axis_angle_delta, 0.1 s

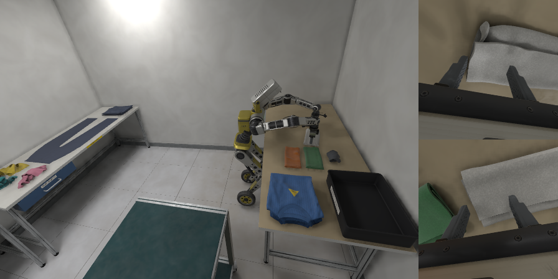R 527 -51 848, 3 12 -99, 21 97 13, 70. L 570 151 848, -2 -13 -99, -21 -97 13, 70. Base. Camera 148 -1687 1913, -29 79 -54, 96 26 -13

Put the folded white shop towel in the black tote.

right position: 0.1 0.0 -0.9
left position: -0.2 0.2 -0.8
base: 0.0 0.0 0.0
